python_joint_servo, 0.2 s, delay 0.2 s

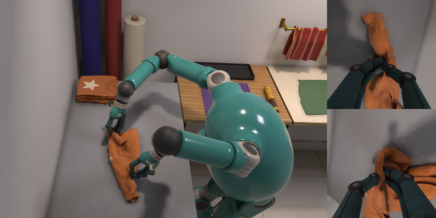R joints 93 65 -66 104 81 -72 -155, 560 -148 65, 24 20 -95, -77 -56 -31, 0, tips 0 -4 146, 12 5 146, -12 4 147. L joints 140 44 -125 134 -130 62 133, 457 88 54, 57 0 -82, 82 0 57, 0, tips 0 6 146, 12 -5 147, -12 -4 147. Torso joints 407. Base. Camera 484 1099 1290, -9 -76 -65, -100 5 9
right.servo_j([1.629, 1.130, -1.145, 1.817, 1.417, -1.251, -2.708])
right.gripper.move(0.000)
right.move_thumb(0.000, -0.004, 0.146)
right.move_index(0.012, 0.005, 0.146)
right.move_middle(-0.012, 0.004, 0.147)
left.servo_j([2.441, 0.774, -2.179, 2.345, -2.265, 1.084, 2.319])
left.gripper.move(0.000)
left.move_thumb(0.000, 0.006, 0.146)
left.move_index(0.012, -0.005, 0.147)
left.move_middle(-0.012, -0.004, 0.147)
torso.move(0.407)
base.move(0.000, 0.000, 0.000)

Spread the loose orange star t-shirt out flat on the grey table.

right.servo_j([1.664, 1.164, -1.125, 1.895, 1.399, -1.303, -2.520])
right.move_thumb(0.000, 0.027, 0.123)
right.move_index(0.012, -0.019, 0.132)
right.move_middle(-0.012, -0.023, 0.131)
left.servo_j([2.537, 0.835, -2.171, 2.333, -2.127, 1.017, 2.198])
left.move_thumb(0.000, -0.026, 0.124)
left.move_index(0.012, 0.023, 0.131)
left.move_middle(-0.012, 0.023, 0.131)
